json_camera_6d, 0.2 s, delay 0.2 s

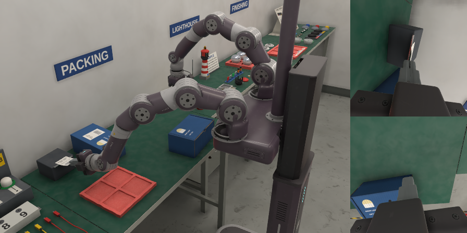R 12 -103 1732, 3 88 48, 48 -43 76, 0. L -431 194 1400, -77 8 63, -31 -91 -27, 0. Base. Camera 911, -3 -88 -47
{"right": {"position": [0.012, -0.103, 1.732], "rotation": [-0.874, -0.209, 0.438, 0.484, -0.428, 0.763], "gripper": 0.000}, "left": {"position": [-0.431, 0.194, 1.400], "rotation": [-0.553, 0.403, -0.729, -0.313, -0.911, -0.267], "gripper": 0.000}, "base": [0.000, 0.000, 0.000]}

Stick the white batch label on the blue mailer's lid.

{"right": {"position": [0.014, -0.104, 1.731], "rotation": [-0.874, -0.211, 0.437, 0.484, -0.428, 0.763], "gripper": 0.000}, "left": {"position": [-0.392, 0.174, 1.358], "rotation": [-0.555, 0.402, -0.728, -0.311, -0.912, -0.267], "gripper": 0.000}, "base": [0.000, 0.000, 0.000]}
